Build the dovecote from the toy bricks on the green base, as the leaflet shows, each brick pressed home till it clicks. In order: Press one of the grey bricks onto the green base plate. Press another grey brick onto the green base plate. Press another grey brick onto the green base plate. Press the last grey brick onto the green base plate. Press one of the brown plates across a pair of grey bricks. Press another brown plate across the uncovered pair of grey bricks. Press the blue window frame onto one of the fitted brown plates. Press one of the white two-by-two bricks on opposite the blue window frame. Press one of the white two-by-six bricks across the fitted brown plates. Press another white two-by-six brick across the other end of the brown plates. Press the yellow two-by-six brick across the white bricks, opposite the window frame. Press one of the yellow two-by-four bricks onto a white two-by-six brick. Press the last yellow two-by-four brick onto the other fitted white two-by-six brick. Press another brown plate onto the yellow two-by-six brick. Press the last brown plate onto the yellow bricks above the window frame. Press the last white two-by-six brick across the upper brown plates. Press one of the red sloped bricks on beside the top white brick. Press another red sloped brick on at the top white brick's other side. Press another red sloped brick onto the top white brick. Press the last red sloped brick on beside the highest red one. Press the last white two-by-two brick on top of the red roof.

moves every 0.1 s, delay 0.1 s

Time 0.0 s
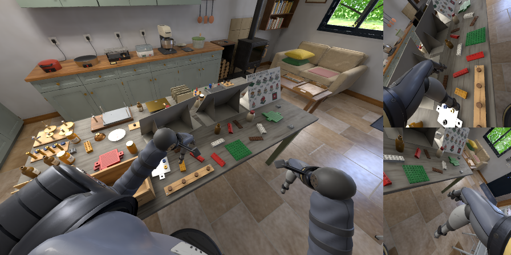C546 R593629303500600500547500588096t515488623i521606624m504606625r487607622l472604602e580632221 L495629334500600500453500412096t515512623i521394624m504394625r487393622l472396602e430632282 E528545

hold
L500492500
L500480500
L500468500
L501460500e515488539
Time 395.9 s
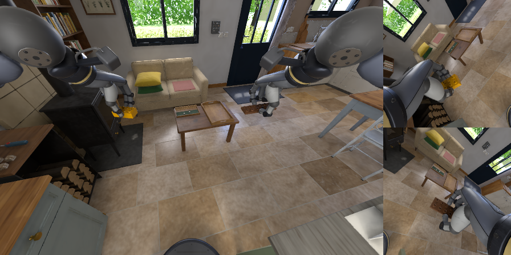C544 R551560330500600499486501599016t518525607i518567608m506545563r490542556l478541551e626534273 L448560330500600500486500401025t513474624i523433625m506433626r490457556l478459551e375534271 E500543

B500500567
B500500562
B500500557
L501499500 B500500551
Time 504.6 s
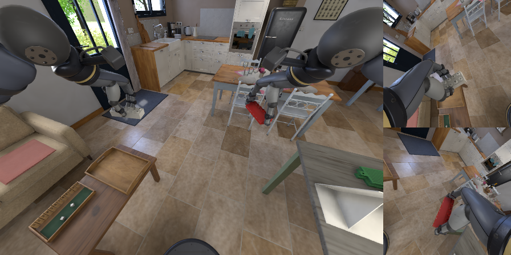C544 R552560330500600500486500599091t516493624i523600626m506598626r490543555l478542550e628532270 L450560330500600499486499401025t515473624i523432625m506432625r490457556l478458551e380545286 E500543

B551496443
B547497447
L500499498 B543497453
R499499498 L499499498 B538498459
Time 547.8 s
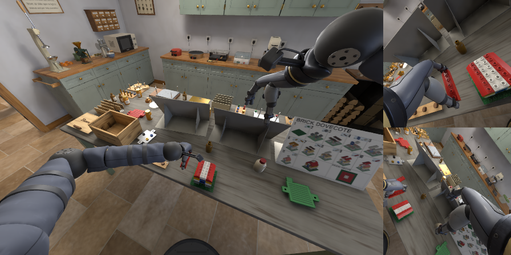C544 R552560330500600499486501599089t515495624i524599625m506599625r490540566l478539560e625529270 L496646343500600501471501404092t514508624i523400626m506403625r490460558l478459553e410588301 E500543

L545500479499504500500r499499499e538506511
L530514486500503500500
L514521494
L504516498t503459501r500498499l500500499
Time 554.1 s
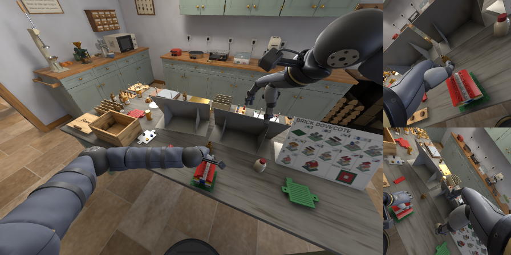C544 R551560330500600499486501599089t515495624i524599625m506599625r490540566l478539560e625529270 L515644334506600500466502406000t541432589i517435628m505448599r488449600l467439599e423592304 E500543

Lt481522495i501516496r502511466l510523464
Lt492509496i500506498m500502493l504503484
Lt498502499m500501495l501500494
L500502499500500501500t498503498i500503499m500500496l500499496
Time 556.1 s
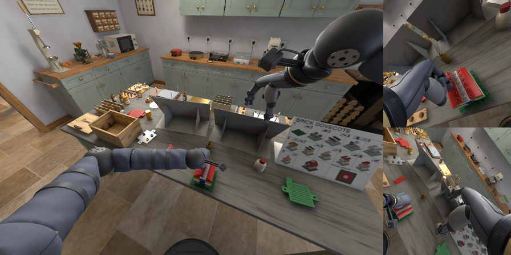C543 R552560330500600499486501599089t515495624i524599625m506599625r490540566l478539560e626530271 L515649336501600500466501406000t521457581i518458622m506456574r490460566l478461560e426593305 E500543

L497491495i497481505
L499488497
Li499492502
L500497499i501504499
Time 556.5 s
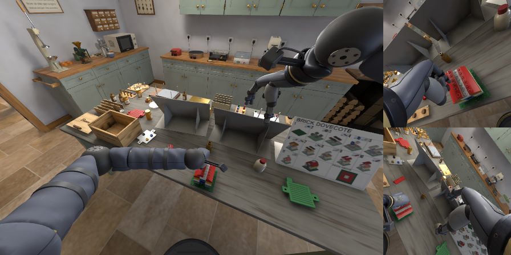C544 R552560330500600499486501599089t515495624i524599625m506599625r490540566l478539560e625529270 L514645333500600500466500406000t521456580i516444627m506456574r490460566l478461560e425592305 E500543

Li501507498
Li501508498
hold
hold
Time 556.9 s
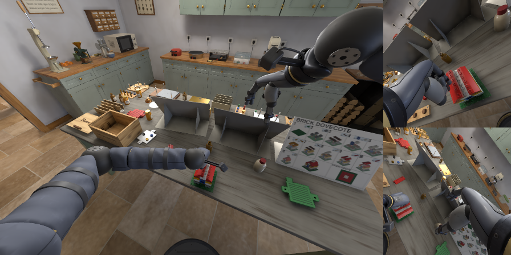C544 R551560330500600499486501599089t515495624i524599625m506599625r490540566l478539560e625529270 L514645333500600500466500406000t521456580i517451625m506456574r490460566l478461560e425592305 E500543

L499503501
L499507502
L499509502
L500508501
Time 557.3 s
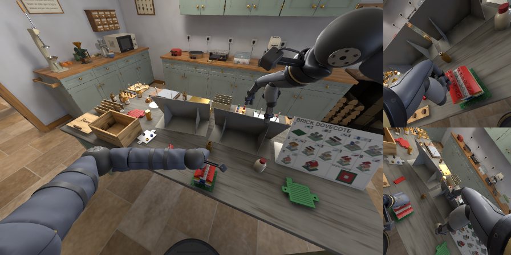C544 R551560330500600499486501599089t515495624i524599625m506599625r490540566l478539560e625529270 L514647334500600500466500406000t521456580i517452625m506456574r490460566l478461560e425592305 E500543

L500508501
L500509501
L499511501e500501499
L499514501499500500500
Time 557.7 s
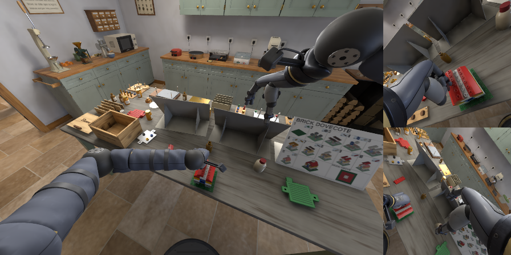C543 R552560330500600499486501599089t515495624i524599625m506599625r490540566l478539560e626529271 L515649336501600501466501406000t521456580i518455623m506456574r490460566l478461560e426593305 E500543

L499517501i499496501
L499520500
L499522500i499494502
L499525500i499492503
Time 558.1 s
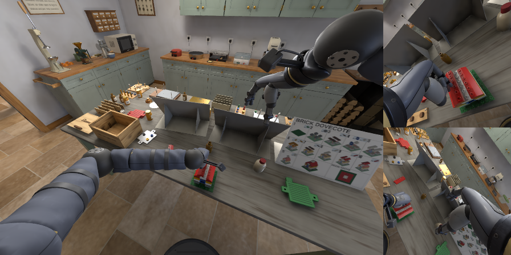C543 R552560331500600499486501599089t515495624i524599625m506599625r490540566l478539560e626530271 L515649337502600502466502406000t521458581i519460621m506456574r490460566l478461560e426594305 E500543

Li498490504
L499523497i498488504
L498515494i498486505
L498504489i497483506
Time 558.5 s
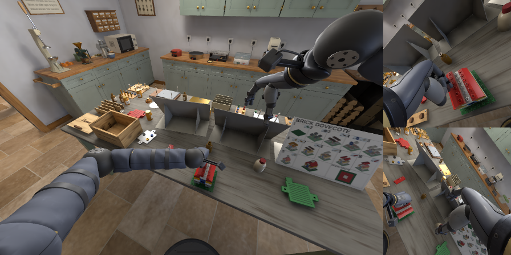C543 R552560330500600499486501599089t515495624i524599625m506599625r490540566l478539560e626530271 L515649337502600501466501406000t521456580i519461620m506456574r490460566l478461560e426594304 E500543

L497495490i497481507
L498488493i497484505e497493503
L499489498i498486503
Li501505499
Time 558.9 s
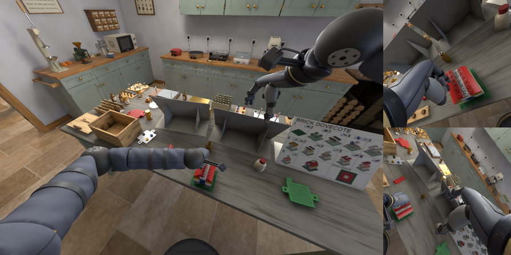C544 R552560330500600499486501599089t515495624i524599625m506599625r490540566l478539560e625529270 L514645334500600500466500406000t521456580i516443627m506456574r490460566l478461560e425592304 E500543

L500499500i501508498
Li501508498
Li501505499
hold
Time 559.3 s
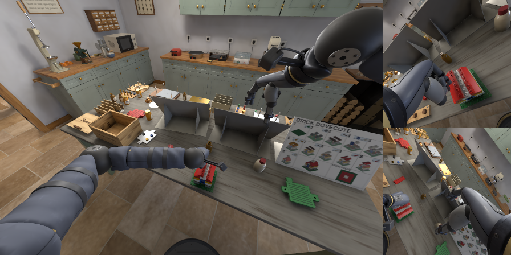C544 R551560330500600499486501599089t515495624i524599625m506599625r490540566l478539560e625529270 L514645334500600500466500406000t521456580i517451625m506456574r490460566l478461560e425591305 E500543

L500502500
L499506500
L499508500
L499509500
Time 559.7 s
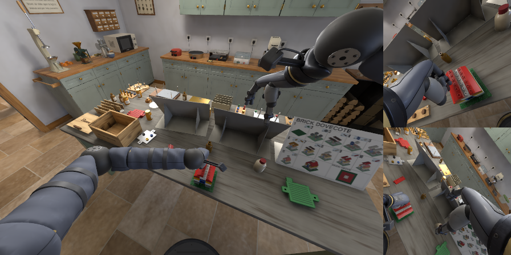C544 R551560330500600499486501599089t515495624i524599625m506599625r490540566l478539560e625529270 L514647334500600500466500406000t521456580i518452624m506456574r490460566l478461560e425592305 E500543

L500508500
L500508501
L500510502i500501500
L500513501
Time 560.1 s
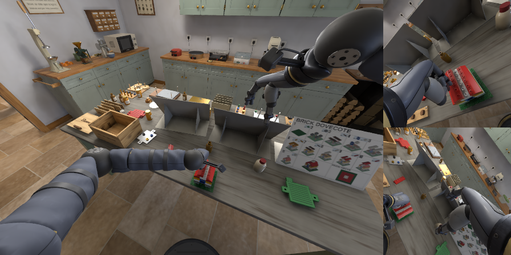C543 R552560330500600499486501599089t515495624i524599625m506599625r490540566l478539560e626529271 L514649335501600501466501406000t521456580i518456623m506456574r490460566l478461560e425593304 E500543

L500516501i499497501
L500519500
L499521500
L499524500i498491503
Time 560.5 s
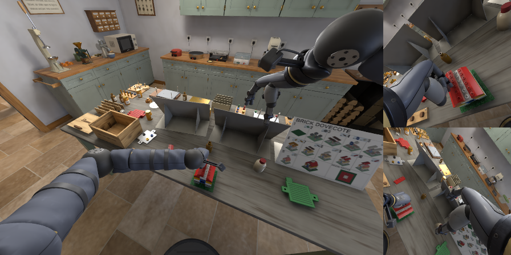C543 R552560331500600500486501599089t515495624i524599625m506599625r490540566l478539560e626530271 L515649337502600502466502406000t521458581i519462621m506456574r490460566l478461560e426594305 E500543

L499525499i498489504
L499525498i497487505
L499520496i497485506
L498510493i497483506e500501500
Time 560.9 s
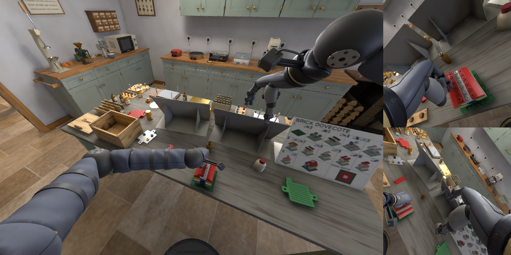C543 R552560331500600500486501599089t515495624i524599625m506599625r490540566l478539560e626530271 L515649338502600501466502406000t521458581i519463620m506456574r490460566l478461560e426594305 E500543

L498500491i497483506e499496502
L498491493i497484505
L499487496i497485504
Li499497501
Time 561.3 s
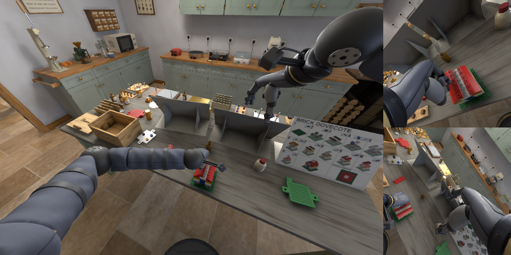C544 R551560330500600499486501599089t515495624i524599625m506599625r490540566l478539560e625529270 L514646334500600500466500406000t521456580i516445626m506456574r490460566l478461560e424591304 E500543

Li501505499
Li501508498
hold
L499503500
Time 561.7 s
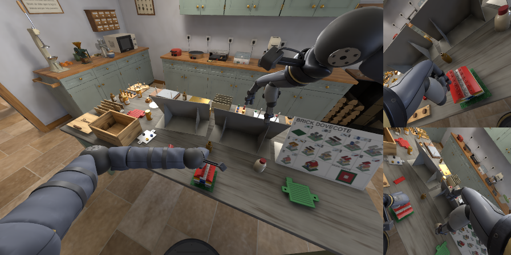C544 R551560330500600499486501599089t515495624i524599625m506599625r490540566l478539560e625529270 L514645334500600500466500406000t521456580i517451625m506456574r490460566l478461560e424591305 E500543

L496508500
L494511500500500501500
L496510500
L500508500
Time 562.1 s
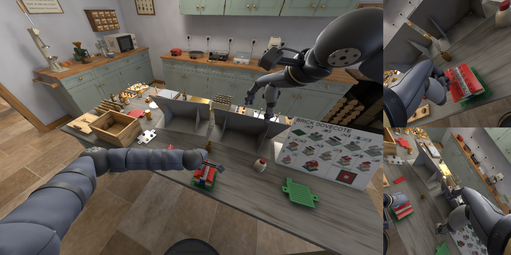C544 R552560330500600499486501599089t515495624i524599625m506599625r490540566l478539560e625529270 L512649334499600500466500406000t521456580i517452625m506456574r490460566l478461560e424593304 E500543

L502508501
L502510501
L502513500
L502514499
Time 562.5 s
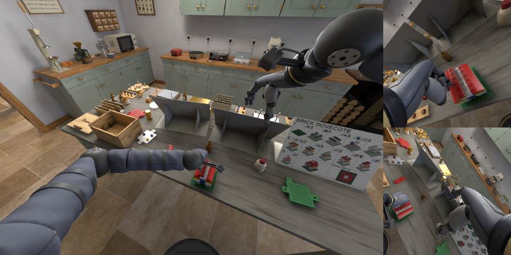C543 R552560330500600499486501599089t515495624i524599625m506599625r490540566l478539560e626529271 L513649336500600501466501406000t521456580i518457623m506456574r490460566l478461560e424593304 E500543

hold
L501510496
L500503494i499492503
L500497494i499492503
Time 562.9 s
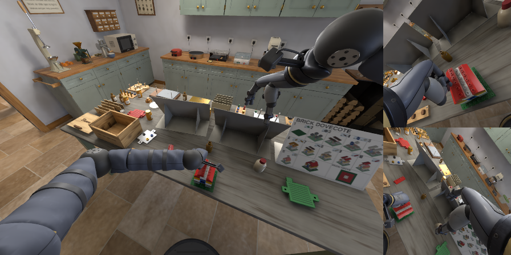C543 R552560330500600499486501599089t515495624i524599625m506599625r490540566l478539560e626529270 L512649335500600500466500406000t521456580i518455624m506456574r490460566l478461560e424593304 E500543

L500492496i499492502e499494503
L501490498
L500493499i500501500
Li500501500
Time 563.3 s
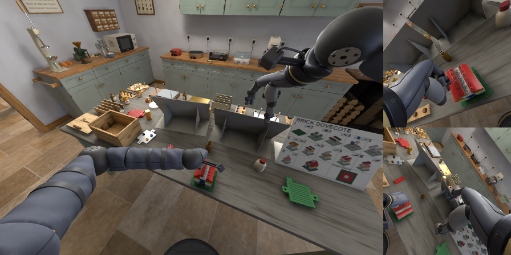C544 R551560330500600499486501599089t515495624i524599625m506599625r490540566l478539560e625529270 L512646334499600500466500406000t521456580i517451625m506456574r490460566l478461560e423591305 E500543

Li500501500
hold
L500503501
L500507503500500499500
